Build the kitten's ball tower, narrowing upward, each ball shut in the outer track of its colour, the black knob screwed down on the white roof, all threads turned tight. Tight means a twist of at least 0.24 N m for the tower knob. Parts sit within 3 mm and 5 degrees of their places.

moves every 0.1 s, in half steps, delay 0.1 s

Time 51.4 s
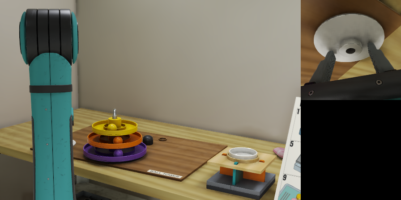C512 R419621652492590543402501480063

hold
R500498498
hold
R500498498500500500474
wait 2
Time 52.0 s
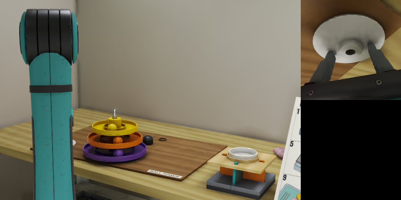C512 R419621652492590543402501480048

hold
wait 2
R503480497
R507460496
R519430490500502500500
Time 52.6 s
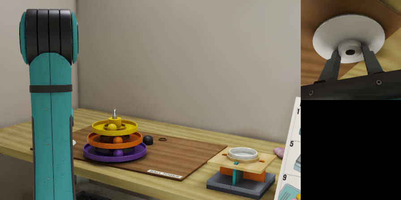C512 R419620652492590543402501480041

R531406483
R545388476500504500500
R556378470500506500500
R568376465500508500500
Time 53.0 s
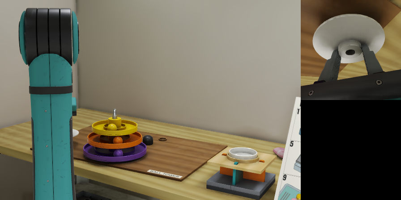C512 R424607650492590543402500482041

R577378463500508500500
R584382458500508500500
R591390456500508500500
R598400451500510500500
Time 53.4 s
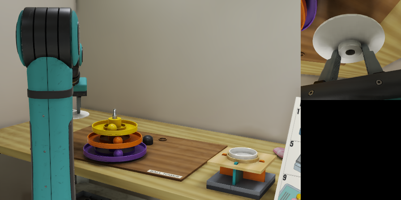C512 R436588644494590543401500486041

R605414447500510500500
R615438441500508500500
R622466438500508500500
R619496442
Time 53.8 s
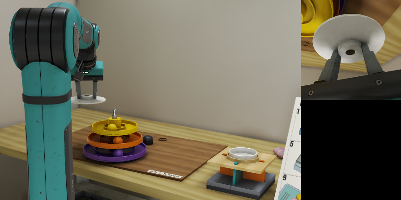C512 R452576636495590543400499490041

R608518445500506498500
R587522455
R566518466
R540508479
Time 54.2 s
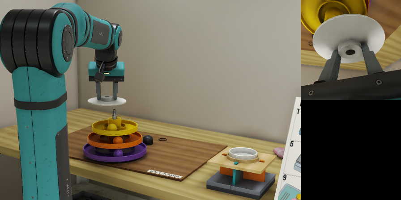C512 R468578629496590544400499493041

R519502488500500500500
hold
hold
hold
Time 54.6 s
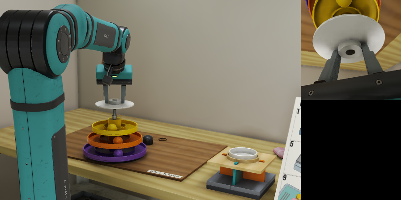C512 R472579627497590544400500493041

R501510496
R501522496
R500532498
R499536498
